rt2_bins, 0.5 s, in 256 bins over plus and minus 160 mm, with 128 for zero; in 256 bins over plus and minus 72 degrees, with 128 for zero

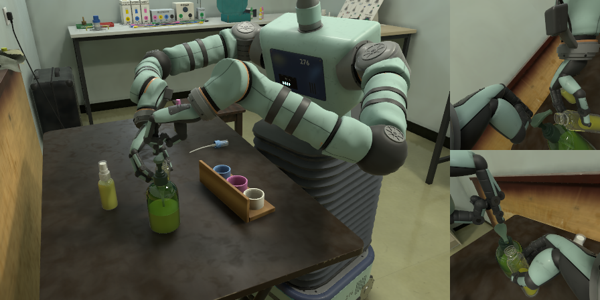R 635 39 842, -19 70 -69, 97 2 -24, 25, tips 12 19 105, 18 56 106, 4 57 106. L 660 84 918, 29 -17 -94, -82 47 -34, 0, tips 18 -37 68, 14 -42 105, 5 -37 63. Base. Camera 971 663 1235, -57 -69 -44, -77 64 -1

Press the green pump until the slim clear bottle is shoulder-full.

0 128 128 128 128 128 128 222 128 128 128 128 128 128 128 128 128 127 128 129 128 128 128 255 128 128 128 128 128 128 128 128 128 128 128 128
